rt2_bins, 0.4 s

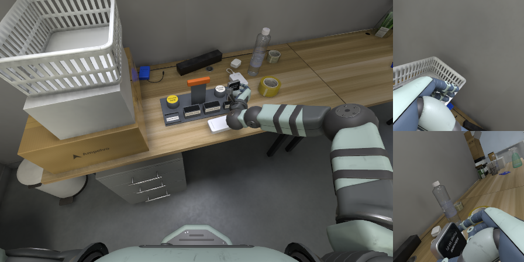R 692 -158 906, 89 37 -26, 39 -92 1, 33, tips 12 8 105, 12 69 105, 5 38 53, -9 37 47. L 479 142 1400, 78 -55 -30, -50 -84 23, 81, tips 13 10 103, 18 -89 104, 3 -89 105, -11 -90 102. Base. Head 0 56. Camera 125 0 1423, 56 0 -83, 0 -100 0

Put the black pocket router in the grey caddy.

0 139 124 106 134 112 107 199 128 128 128 128 128 128 128 128 128 128 128 128 128 128 128 128 128 128 0 128 128 128 128 128 128 128 128 128 128 128 128 128 128 128 128 128
